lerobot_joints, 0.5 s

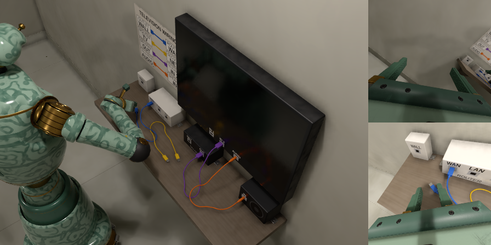R joints 44 48 -69 122 31 -75 -96, 490 -158 882, 71 19 -68, 26 -97 1, 37. L joints -45 59 -28 94 -95 -82 29, 215 418 798, 99 -10 -7, -6 -92 38, 110. Torso joints 337. Base. Camera -383 -1091 2169, 54 38 -75, 57 -82 -1
{"right_j1.pos": 44.4, "right_j2.pos": 47.9, "right_j3.pos": -69.1, "right_j4.pos": 122.1, "right_j5.pos": 31.1, "right_j6.pos": -75.1, "right_j7.pos": -96.4, "right_grip.pos": 33, "left_j1.pos": -44.6, "left_j2.pos": 58.6, "left_j3.pos": -27.8, "left_j4.pos": 93.9, "left_j5.pos": -94.9, "left_j6.pos": -81.7, "left_j7.pos": 28.9, "left_grip.pos": 100, "t1.pos": 336.9, "forward.pos": 0.0, "left.pos": 0.0, "turn_left.pos": 0.0}

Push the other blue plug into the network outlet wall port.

{"right_j1.pos": 49.6, "right_j2.pos": 49.7, "right_j3.pos": -73.9, "right_j4.pos": 111.8, "right_j5.pos": 34.3, "right_j6.pos": -53.9, "right_j7.pos": -115.2, "right_grip.pos": 33, "left_j1.pos": -44.6, "left_j2.pos": 58.6, "left_j3.pos": -27.8, "left_j4.pos": 93.9, "left_j5.pos": -94.9, "left_j6.pos": -81.7, "left_j7.pos": 28.9, "left_grip.pos": 100, "t1.pos": 336.9, "forward.pos": 0.0, "left.pos": 0.0, "turn_left.pos": 0.0}
